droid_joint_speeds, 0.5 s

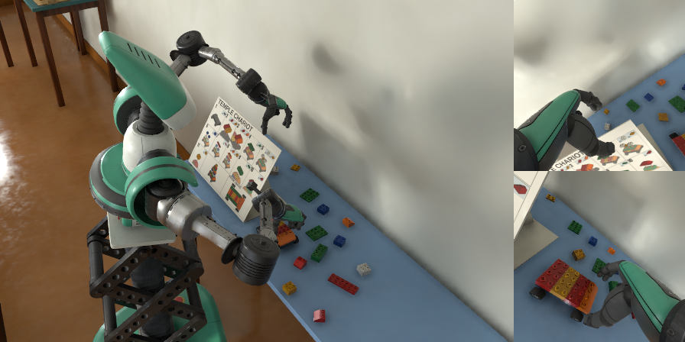R joints 90 58 -107 128 36 -57 72, 434 -113 81, 0 2 -100, 95 30 0, 77, tips 15 1 125, 24 93 126, 6 93 125, -10 42 60, -22 41 53. L joints 125 46 -96 121 77 -94 91, 460 119 333, -1 0 -100, -95 -31 1, 74, tips 15 -2 124, 24 -91 125, 7 -91 125, -10 -41 66, -22 -40 59. Torso joints 245. Base. Camera -26 -1215 1285, 24 74 -63, 96 -28 3

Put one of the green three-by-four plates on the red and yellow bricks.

[0.00, 0.00, 0.00, 0.00, 0.01, 0.00, -0.01, 0.21, 0.000, -0.001, 0.000, -0.002, 0.004, 0.000, -0.001, -0.013, -0.001, 0.000, -0.002, 0.008, 0.000, -0.001, 0.006, 0.00, 0.00, 0.00, 0.00, 0.00, 0.00, 0.00, 0.23, 0.000, 0.000, 0.000, 0.000, 0.000, 0.000, 0.000, 0.000, 0.000, 0.000, 0.000, 0.000, 0.000, 0.000, 0.000, 0.000, 0.000, 0.000, 0.000]
